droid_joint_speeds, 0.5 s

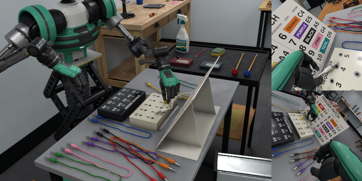R joints -12 62 29 130 85 -79 -15, 368 -298 1043, -1 0 -100, 74 67 0, 18, tips 15 30 124, 21 63 125, 4 63 125, -12 64 122, -27 66 109. L joints 39 16 -36 86 32 -70 7, 568 45 896, -3 -5 -100, -88 48 0, 8, tips 15 -31 124, 15 -63 125, 7 -44 75, -9 -40 66, -21 -39 60. Torso joints 312. Base. Camera 1226 -907 1550, -59 67 -46, 77 63 -7

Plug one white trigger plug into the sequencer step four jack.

[0.00, 0.00, 0.00, 0.00, 0.00, 0.00, 0.00, 0.81, 0.000, 0.000, 0.000, 0.000, 0.000, 0.000, 0.000, 0.000, 0.000, 0.000, 0.000, 0.000, 0.000, 0.000, 0.000, -0.05, -0.10, -0.07, -0.14, -0.11, 0.15, 0.05, 0.92, 0.000, 0.000, 0.000, 0.000, 0.000, 0.000, 0.000, 0.000, 0.000, 0.000, 0.000, 0.000, 0.000, 0.000, 0.000, 0.000, 0.000, 0.000, 0.000]
